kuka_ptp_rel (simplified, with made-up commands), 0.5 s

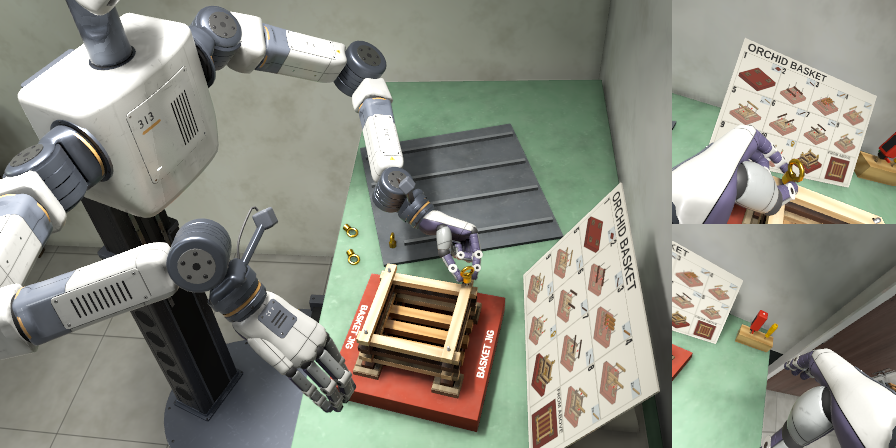R joints 106 61 -93 102 -105 71 -136, 598 -303 429, 0 0 -100, 100 0 0, 96, tips 15 -12 123, 21 106 124, 4 106 125, -13 107 122, -28 104 102. L joints 46 45 -77 98 -13 -41 155, 639 139 169, 52 -68 -51, -80 -60 0, 4, tips 15 -33 124, 16 -59 126, 7 -45 63, -10 -43 56, -22 -42 51. Torso joints 840. Base. Camera 968 -679 1198, -43 57 -70, 86 49 -12

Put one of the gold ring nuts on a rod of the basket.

R: PTP_REL {A1 -0.02, A2 0.00, A3 0.00, A4 -0.06, A5 0.02, A6 -0.03, A7 -0.05}
L: PTP_REL {A1 -8.28, A2 -1.88, A3 8.55, A4 -1.57, A5 -8.19, A6 2.95, A7 0.19}
L: GRIP(0.0)
